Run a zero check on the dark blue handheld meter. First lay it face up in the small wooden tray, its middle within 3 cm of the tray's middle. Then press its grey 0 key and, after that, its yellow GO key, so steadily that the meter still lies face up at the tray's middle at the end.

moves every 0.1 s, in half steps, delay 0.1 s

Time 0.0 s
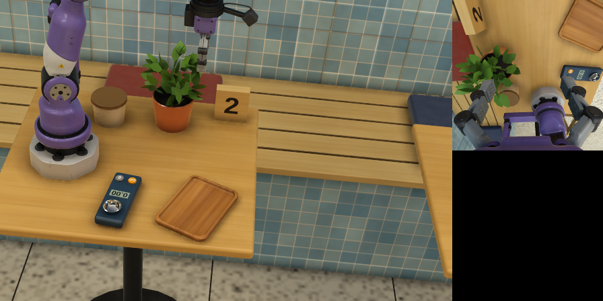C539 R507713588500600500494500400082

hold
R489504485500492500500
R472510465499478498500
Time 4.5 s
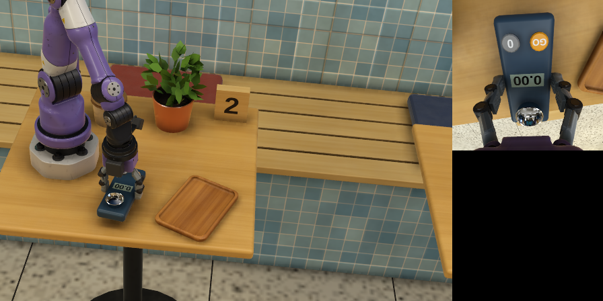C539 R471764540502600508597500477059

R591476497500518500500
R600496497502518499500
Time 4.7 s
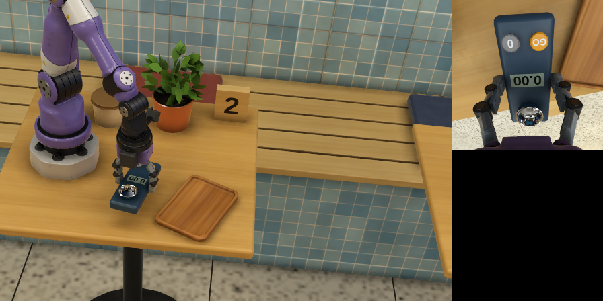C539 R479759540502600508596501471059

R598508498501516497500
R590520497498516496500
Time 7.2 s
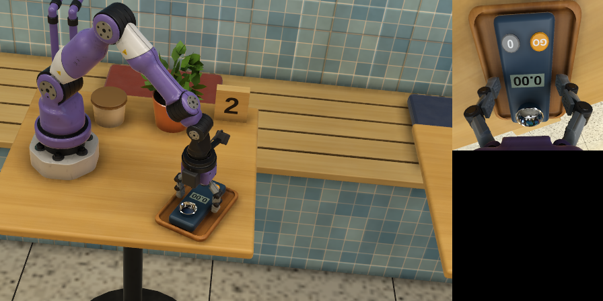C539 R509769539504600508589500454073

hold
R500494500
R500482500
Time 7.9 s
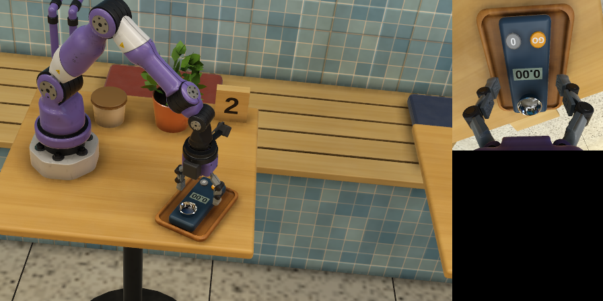C539 R509763540503600506589500454072

R509486542493500503460
R510498544495500504500
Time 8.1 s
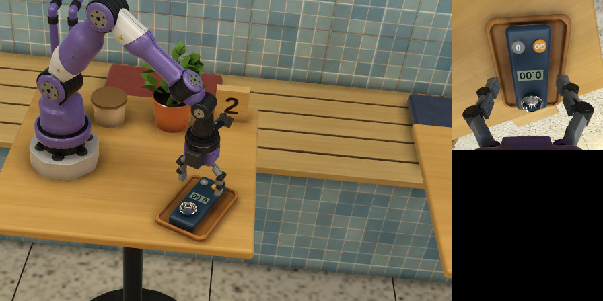C539 R510760543502600503589500454072

R509506538496500502460
R505510524498500501464
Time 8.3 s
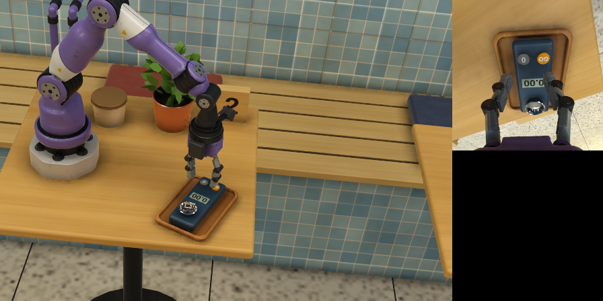C539 R511760548500600501589500453034

R502508513
hold
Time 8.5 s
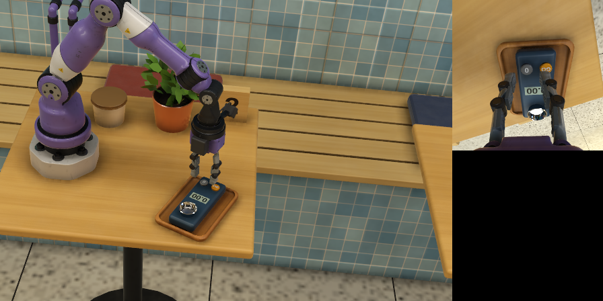C539 R512761551500600500588500453032

hold
R500500500
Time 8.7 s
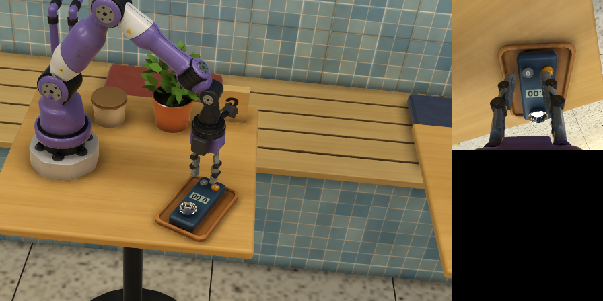C539 R512761552500600500589500454030

hold
hold
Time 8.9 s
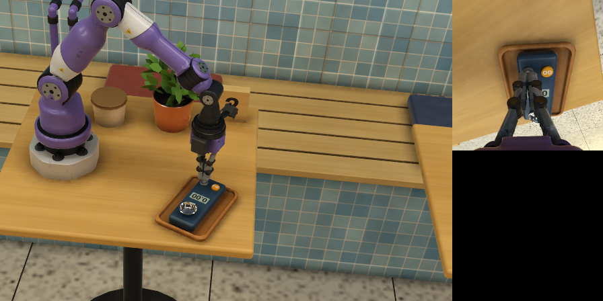C539 R512761552500600500589500453000

hold
R500506500
R500512500
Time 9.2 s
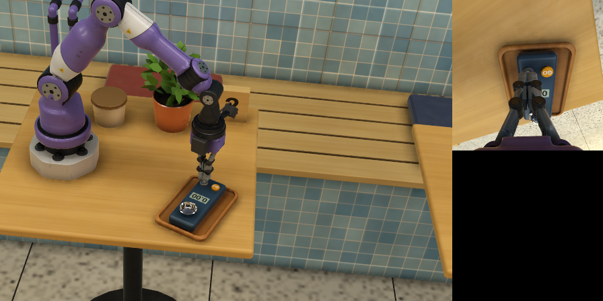C539 R512761552500600500589500453000

R500512500
R500512500
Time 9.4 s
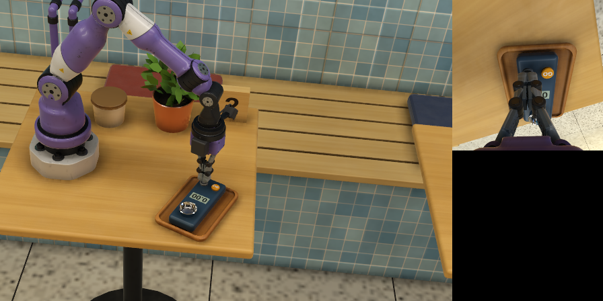C539 R512763552500600500589500453000

R500510500
R500508500
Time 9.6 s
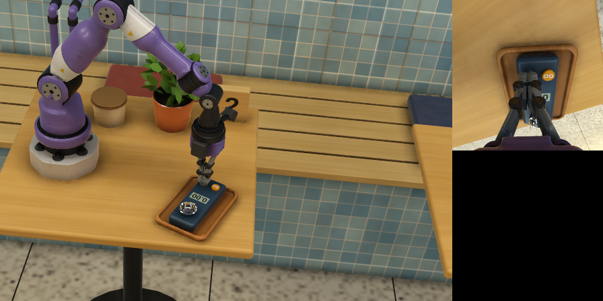C539 R512764552500600500589500453000

R500506500
hold
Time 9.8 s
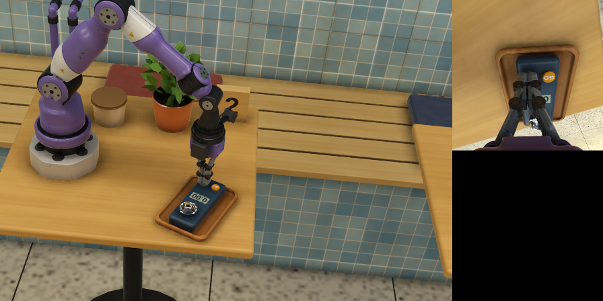C539 R512765552500600500589500453000

hold
R500494500
R502484499
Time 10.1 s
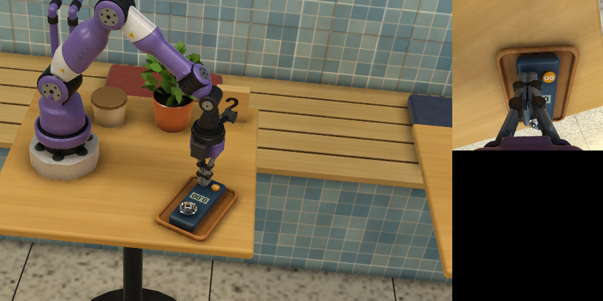C539 R512765552500600500589500453000

R513482494
R523488487
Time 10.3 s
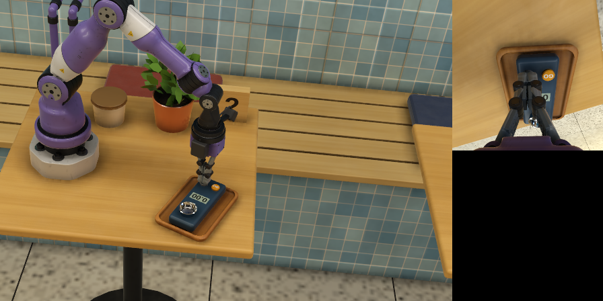C539 R512763552500600500589500453000

R528498484
R527506487
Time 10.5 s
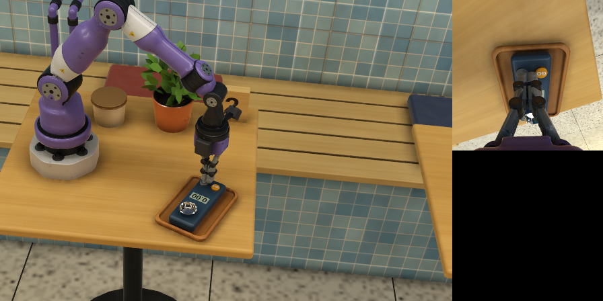C539 R514761551500600500588500453000

R516512492
R504514498
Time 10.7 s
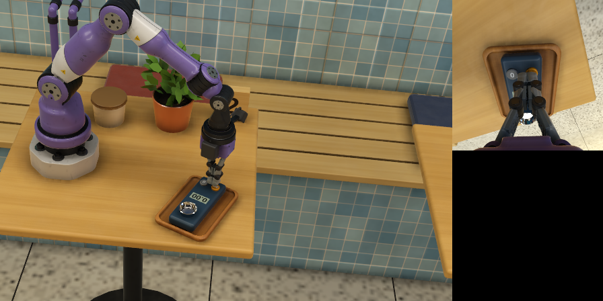C539 R517762549500600500588500453000

R500512500
R500510500
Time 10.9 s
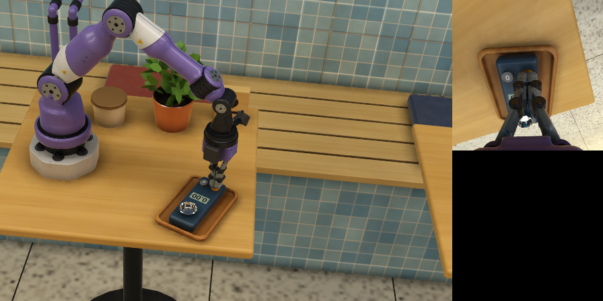C539 R518764549500600500589500453000

hold
R500504500
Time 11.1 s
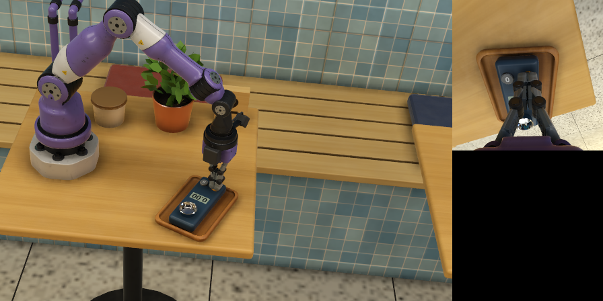C539 R518765549500600500589500453000

hold
hold
R500486500
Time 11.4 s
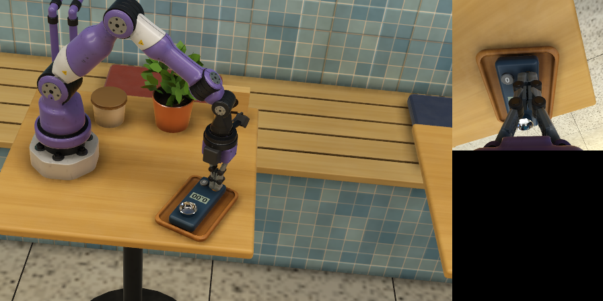C539 R518765549500600500588500453000

R500466500500500500540
R500444500500500500540
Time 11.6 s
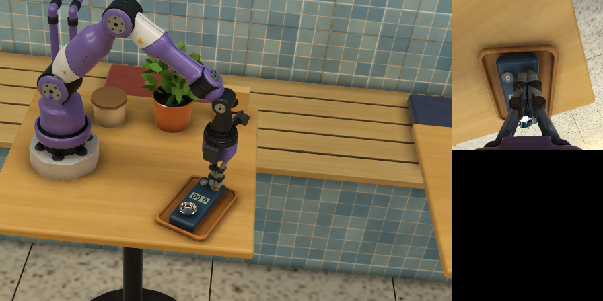C539 R518762549500600500588500453000

R500428500500500500540
R500422500500500500540
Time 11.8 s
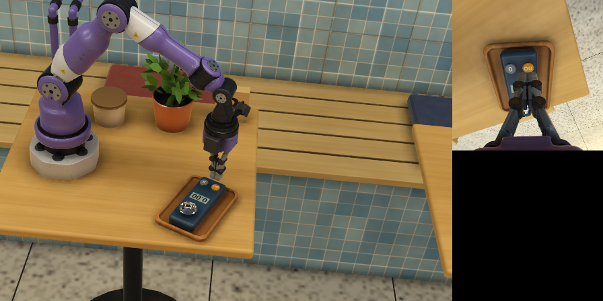C539 R518755549500600500588500453000

R500424500500500500540
R500440500501500502540
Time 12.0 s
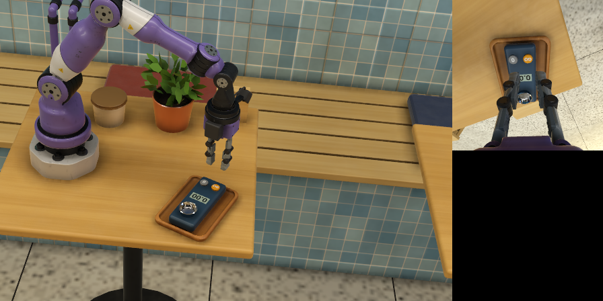C539 R518746549501600500588500453033

R500458500501500502540
R500478500500500500540
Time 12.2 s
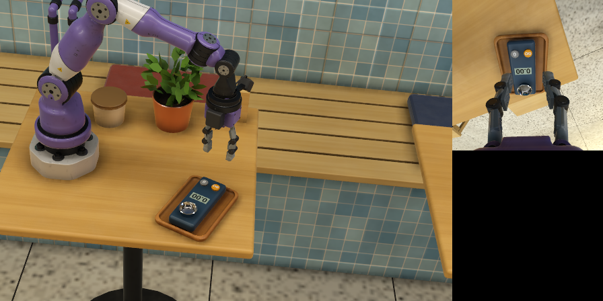C539 R518740549500600500588500453040

R500494500500500500540
hold
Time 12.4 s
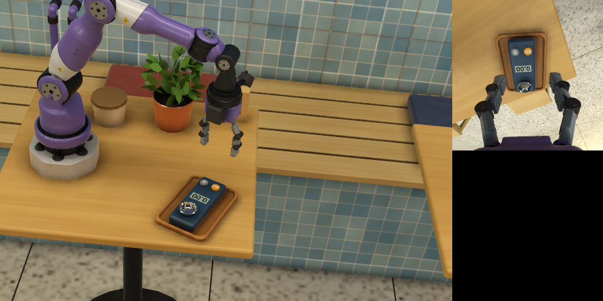C539 R518739549500600500588500453068

hold
hold
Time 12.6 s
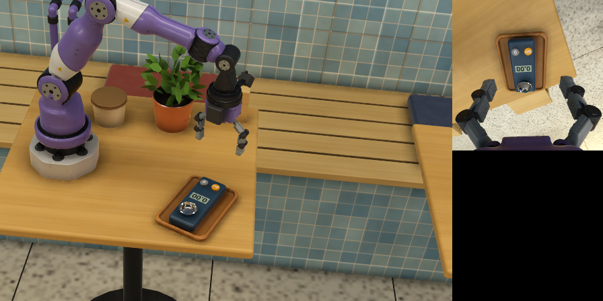C539 R518739549500600500588500453080

hold
hold
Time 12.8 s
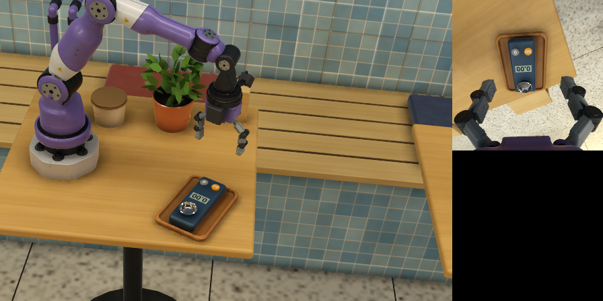C539 R518739549500600500588500453082

hold
hold
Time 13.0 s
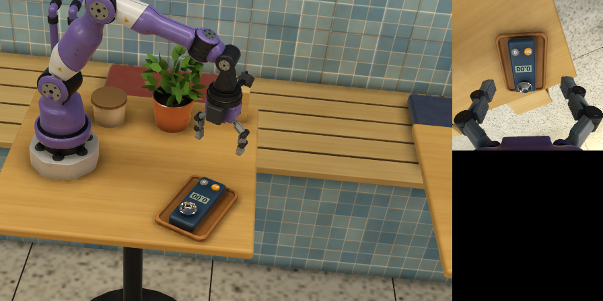C539 R518739549500600500588500453082

hold
hold
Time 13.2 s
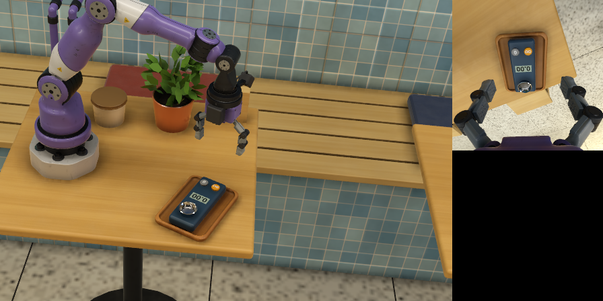C539 R518739549500600500588500453082

hold
hold
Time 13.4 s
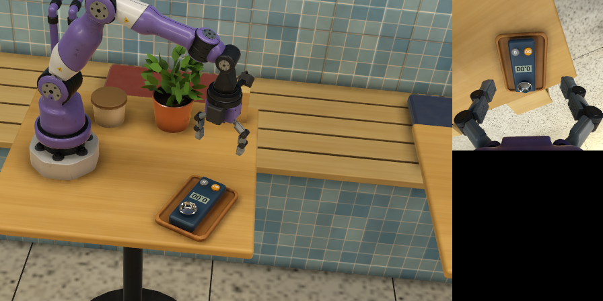C539 R518739549500600500588500453082

hold
hold
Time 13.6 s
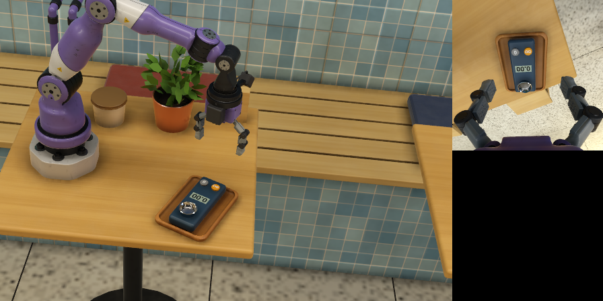C539 R518739549500600500588500453082

done
